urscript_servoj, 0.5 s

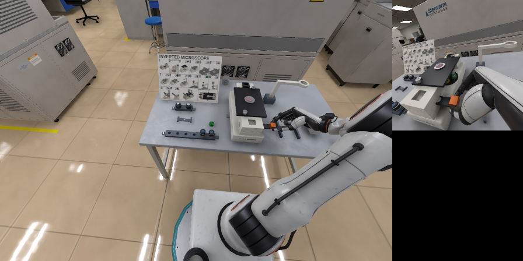R joints 51 32 102 37 84 -92, 536 -221 828, 0 74 -68, 100 -2 -2, 12, tips 21 42 176, 22 87 178, 9 64 89, -14 61 80, -31 59 73. Torso joints 377. Base. Camera 15 161 1435, 59 5 -80, 9 -100 0
servoj([0.8880, 0.5503, 1.7792, 0.6514, 1.4646, -1.6104])
rq_move(233)
set_thumb([0.021, 0.042, 0.176])
set_index([0.022, 0.087, 0.178])
set_middle([0.009, 0.064, 0.089])
set_ring([-0.014, 0.061, 0.080])
set_little([-0.031, 0.059, 0.073])
set_torso([0.377])
set_base([0.000, 0.000, 0.0000])

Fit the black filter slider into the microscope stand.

servoj([0.8849, 0.5740, 1.7863, 0.6646, 1.5148, -1.6197])
rq_move(255)
set_thumb([0.025, 0.074, 0.166])
set_index([0.027, 0.057, 0.166])
set_middle([0.009, 0.063, 0.090])
set_ring([-0.015, 0.061, 0.080])
